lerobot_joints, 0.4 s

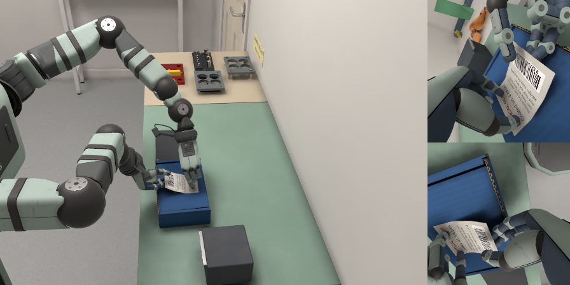R joints 91 2 84 99 60 26 153, 475 138 91, 77 54 -33, -38 -3 -93, 15, tips 13 25 105, 20 53 105, 6 53 105, -8 34 55. L joints 115 36 39 92 13 -23 -106, 549 154 69, 18 3 -98, -17 99 0, 23, tips 12 -14 104, 13 -63 105, 6 -36 62, -8 -34 55. Torso joints 799. Base. Camera 603 -710 878, 1 79 -61, 100 2 3
{"right_j1.pos": 90.9, "right_j2.pos": 2.5, "right_j3.pos": 83.9, "right_j4.pos": 98.9, "right_j5.pos": 59.6, "right_j6.pos": 26.0, "right_j7.pos": 152.8, "right_grip.pos": 18, "right_thumb_x.pos": 13.1, "right_thumb_y.pos": 25.5, "right_thumb_z.pos": 105.0, "right_index_x.pos": 20.1, "right_index_y.pos": 53.1, "right_index_z.pos": 105.2, "right_middle_x.pos": 5.6, "right_middle_y.pos": 52.7, "right_middle_z.pos": 105.2, "right_ring_x.pos": -8.3, "right_ring_y.pos": 33.5, "right_ring_z.pos": 55.2, "left_j1.pos": 114.6, "left_j2.pos": 36.2, "left_j3.pos": 38.8, "left_j4.pos": 91.9, "left_j5.pos": 12.5, "left_j6.pos": -23.1, "left_j7.pos": -105.9, "left_grip.pos": 28, "left_thumb_x.pos": 12.2, "left_thumb_y.pos": -14.2, "left_thumb_z.pos": 104.2, "left_index_x.pos": 12.7, "left_index_y.pos": -62.9, "left_index_z.pos": 105.2, "left_middle_x.pos": 5.7, "left_middle_y.pos": -36.4, "left_middle_z.pos": 62.0, "left_ring_x.pos": -8.4, "left_ring_y.pos": -33.9, "left_ring_z.pos": 55.1, "t1.pos": 798.7, "forward.pos": 0.0, "left.pos": 0.0, "turn_left.pos": 0.0}

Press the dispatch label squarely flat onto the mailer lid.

{"right_j1.pos": 91.2, "right_j2.pos": 2.6, "right_j3.pos": 84.2, "right_j4.pos": 102.0, "right_j5.pos": 61.2, "right_j6.pos": 27.1, "right_j7.pos": 155.9, "right_grip.pos": 19, "right_thumb_x.pos": 13.1, "right_thumb_y.pos": 25.5, "right_thumb_z.pos": 105.0, "right_index_x.pos": 20.2, "right_index_y.pos": 52.9, "right_index_z.pos": 105.2, "right_middle_x.pos": 5.6, "right_middle_y.pos": 52.5, "right_middle_z.pos": 105.1, "right_ring_x.pos": -8.3, "right_ring_y.pos": 33.4, "right_ring_z.pos": 55.0, "left_j1.pos": 114.0, "left_j2.pos": 36.1, "left_j3.pos": 38.8, "left_j4.pos": 91.4, "left_j5.pos": 12.4, "left_j6.pos": -23.3, "left_j7.pos": -106.0, "left_grip.pos": 27, "left_thumb_x.pos": 13.2, "left_thumb_y.pos": -15.8, "left_thumb_z.pos": 104.8, "left_index_x.pos": 12.7, "left_index_y.pos": -64.2, "left_index_z.pos": 105.9, "left_middle_x.pos": 5.7, "left_middle_y.pos": -36.4, "left_middle_z.pos": 61.8, "left_ring_x.pos": -8.3, "left_ring_y.pos": -33.9, "left_ring_z.pos": 55.2, "t1.pos": 798.3, "forward.pos": 0.0, "left.pos": 0.0, "turn_left.pos": 0.0}
